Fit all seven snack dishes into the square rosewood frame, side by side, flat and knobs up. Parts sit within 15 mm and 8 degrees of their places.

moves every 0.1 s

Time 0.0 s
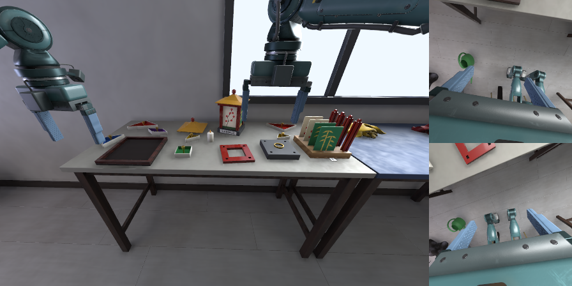C529 R531532336500600500599500487110e576492278 L412545330500600499599500487110e381503263 E508529

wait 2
L499500499
L496499499501499500500
L494499498501498499500
L492499497501497499500e497501493
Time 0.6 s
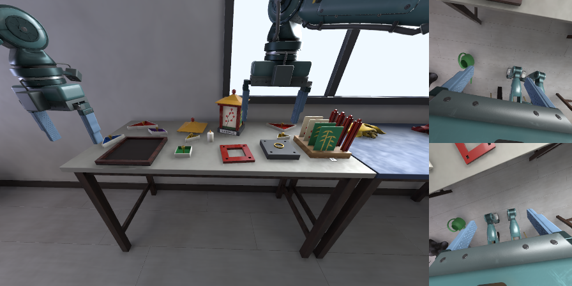C529 R531532336500600500599500487110e576492278 L411545330500600500599500488110e380503262 E508529

L490499497502497499500e496501490
L488498496502497498500e495503489
L486499495502496498500e493505488
L484500495503495498500e492506486
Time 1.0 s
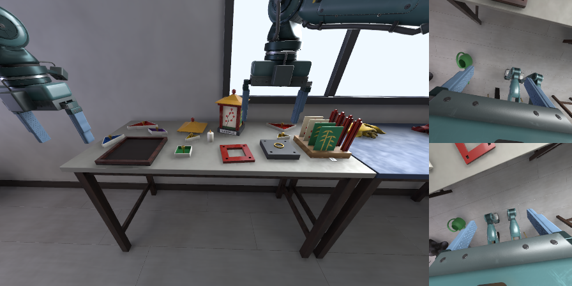C529 R531532336500600500599500487110e576492278 L406544328503600503600497493110e378505258 E508529

L484501494503495497500e491508485
L484501493503495496500e491510485
L484502493503495496500e491512484
L484504493503495496500e491514484
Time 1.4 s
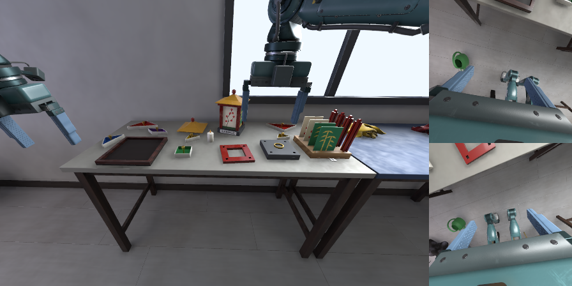C529 R531533336500600500599500487110e577492278 L399545326508599508600492500110e374509251 E508529

L485506494503495495500e490516485
L486507494503496494500e490517486
L488509495503497494500e491518487
L491511496503497494500e491521489
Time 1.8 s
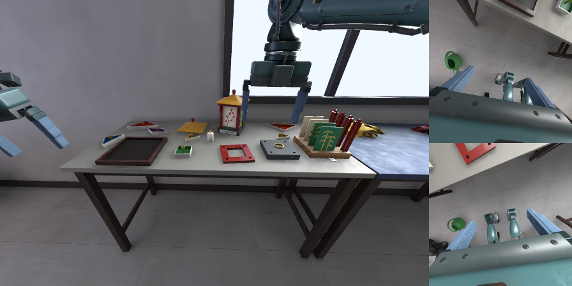C529 R531532336500600500599500487110e577492278 L393548323515598513599484506110e370516246 E508529

L494511497503498493500e491523491
L497512499503499493500e492524493
L500513501503500493500e493524496
L504513503503500493500e494524499
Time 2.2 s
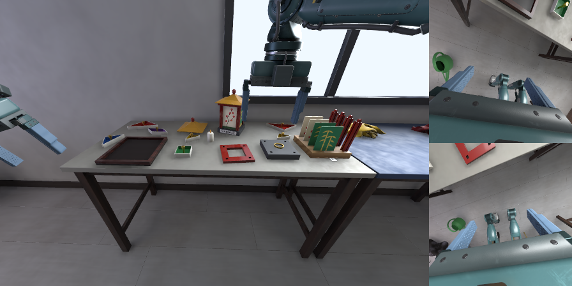C529 R531532336500600500599500487110e576492278 L392553323525595518596474506110e366526243 E508529

L507512505503501493500e495523503
L511511507503503494500e496523506
L514510508503504494500e497522511
L516509508502505495500e498520513
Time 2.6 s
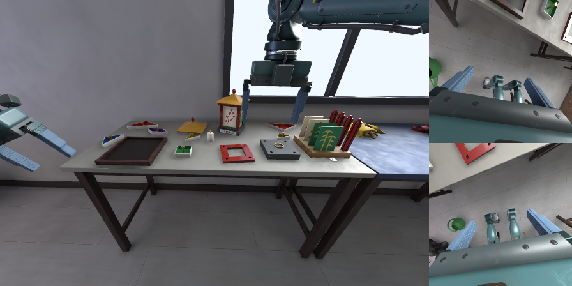C529 R531532336500600500599500487110e576492278 L397557325535591521593464502110e365536245 E508529

L517508508501505496500e498519515
L518507507500505497500e500515517
L517505507499505499500e501510519
L516505505497505501500
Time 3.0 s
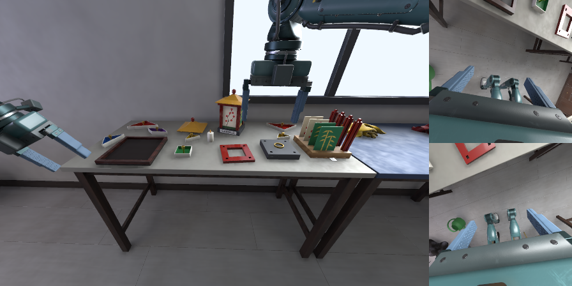C529 R531532336500600500599500487110e576492278 L404560329540590519592461495110e365542252 E508529

L515503505496505502500
L514502504496505503500e505505523
Re501499500 L513500503496505504500e505498520
Re501501500 L511498502496505505500e505493518
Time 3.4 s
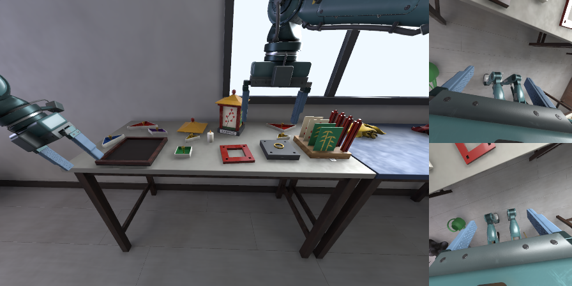C529 R531533336500600500599500487110e577492277 L409562330538592512592463491110e366544260 E508529

L510495502496505507500e507491519
L509494502496504509500e507489518
L506493502497503509500e507487517
L504492501497502508500e506487513
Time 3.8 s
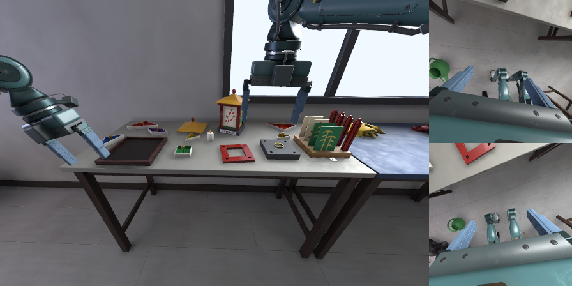C529 R531532336500600500599500487110e576492278 L413559331528596505595473487110e369540268 E508529

L502492500498502508500e506488512
L501491500498501508500e505487508
L500491500499500508500e505486507
L499490500499500508500e505486506
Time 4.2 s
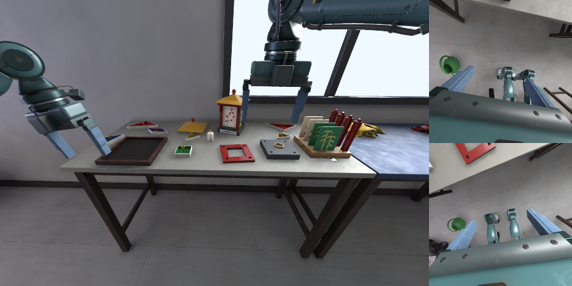C529 R531532336500600500599500487110e577493278 L414555331515599501598485486110e371534272 E508529

L499491499499500508500e505488506
L498492499499500507500e504488503
L498493499500500506500e503490502
L497493499500499505500e503491502
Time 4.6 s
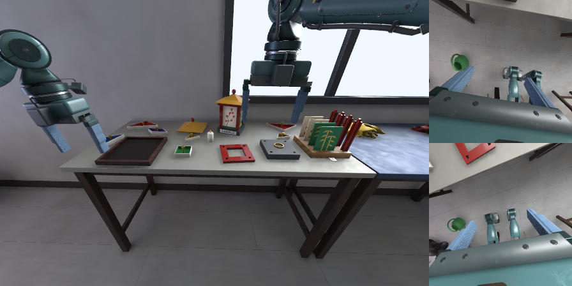C529 R531532336500600500599500487110e576492278 L413552331506600500599494486110e373529273 E508529

L498494499500499504500e502492500
L498496500500499503500
L499497500
L499498500
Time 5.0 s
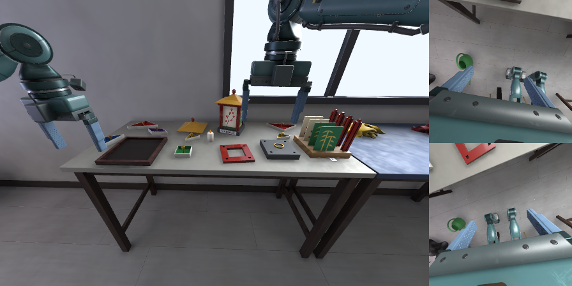C529 R531532336500600500599500487110e577492278 L412550331500600500599500487110e374527274 E508529

hold
hold
hold
B503499503
B511498510
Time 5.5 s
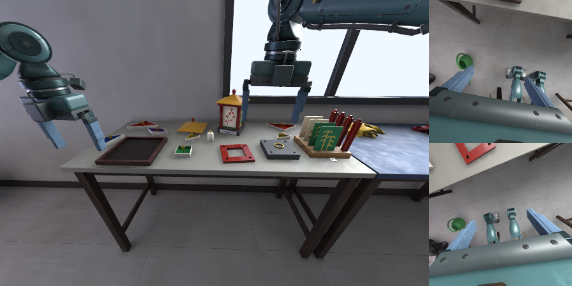C529 R531532336500600500599500487110e577493278 L412549331500600500599500487110e374527274 E508529

B521496520
B532494530
B541492539
B549491546
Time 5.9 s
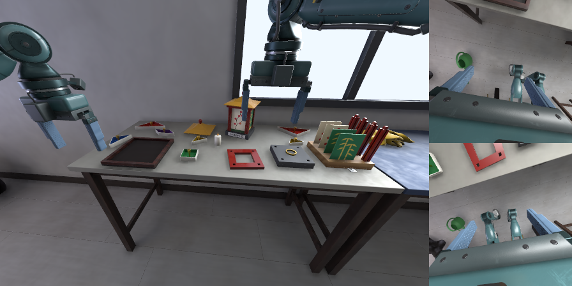C529 R531532336500600500599500487110e577493281 L412549331500600501599500487110e374527274 E508529

B556490552
B562489558
B567489562
B569489565
